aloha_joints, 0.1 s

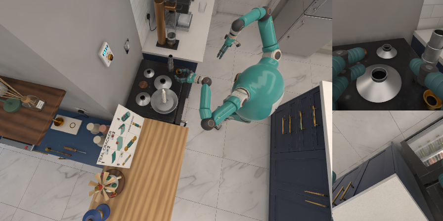R joints 151 47 -79 95 130 -98 -5, 372 5 1153, 0 0 -100, 0 100 0, 126, tips 0 -75 146, 12 74 147, -12 74 147. L joints 1 97 41 138 -142 70 -15, 515 392 1114, 94 22 -28, 22 -97 -1, 56, tips 0 37 146, 12 -36 146, -12 -36 147. Torso joints 402. Base. Camera 114 916 2135, 24 -22 -95, -72 -69 -3
[0.017, 1.690, 0.722, 2.414, -2.482, 1.216, -0.258, 0.44, 0.000, 0.037, 0.146, 0.012, -0.036, 0.146, -0.012, -0.036, 0.147, 2.633, 0.816, -1.372, 1.654, 2.268, -1.716, -0.096, 1.00, 0.000, -0.075, 0.146, 0.012, 0.074, 0.147, -0.012, 0.074, 0.147, 0.402, 0.000, 0.000, 0.000]

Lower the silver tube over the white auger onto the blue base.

[0.042, 1.899, 0.576, 2.371, -2.521, 1.073, -0.058, 0.44, 0.000, 0.037, 0.146, 0.012, -0.036, 0.146, -0.012, -0.037, 0.147, 2.632, 0.818, -1.372, 1.655, 2.268, -1.715, -0.096, 1.00, 0.000, -0.075, 0.146, 0.012, 0.074, 0.147, -0.012, 0.074, 0.147, 0.402, 0.000, 0.000, 0.000]
